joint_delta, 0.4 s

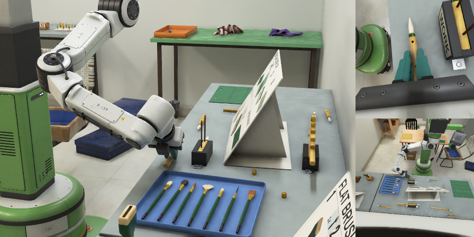R joints 106 70 -107 84 -71 88 -115, 578 -267 828, -2 66 -75, 100 3 0, 13. Torso joints 409. Base. Camera 932 -1523 1373, -24 92 -32, 97 25 -1

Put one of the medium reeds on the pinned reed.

R459548553501551533542487 B500500500
